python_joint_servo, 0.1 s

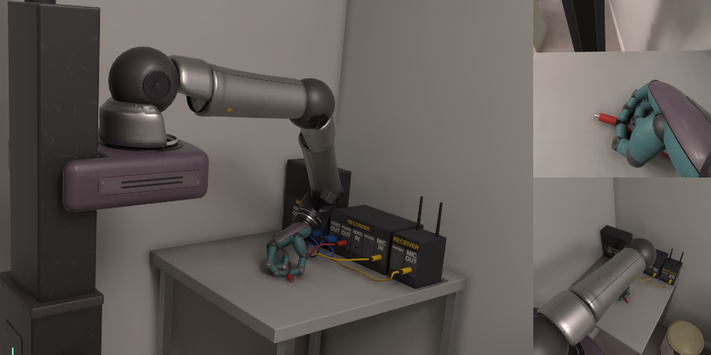R joints 4 96 38 50 143 -89 65, 470 72 -3, -20 -45 -87, -89 45 -2, 0, tips 18 36 107, 19 54 108, 6 43 74, -10 40 66, -22 39 59. Torso joints 830. Base. Camera -483 -1042 556, 60 77 -22, 79 -60 7
arm.servo_j([0.075, 1.680, 0.670, 0.878, 2.502, -1.560, 1.137])
arm.gripper.move(0.000)
arm.move_thumb(0.018, 0.036, 0.107)
arm.move_index(0.019, 0.054, 0.108)
arm.move_middle(0.006, 0.043, 0.074)
arm.move_ring(-0.010, 0.040, 0.066)
arm.move_little(-0.022, 0.039, 0.059)
torso.move(0.830)
base.move(0.000, 0.000, 0.000)

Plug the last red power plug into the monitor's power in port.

arm.servo_j([0.075, 1.681, 0.669, 0.877, 2.501, -1.559, 1.136])
arm.move_thumb(0.019, 0.043, 0.103)
arm.move_index(0.020, 0.047, 0.104)
arm.move_middle(0.006, 0.043, 0.071)
arm.move_ring(-0.010, 0.040, 0.063)
arm.move_little(-0.021, 0.040, 0.057)
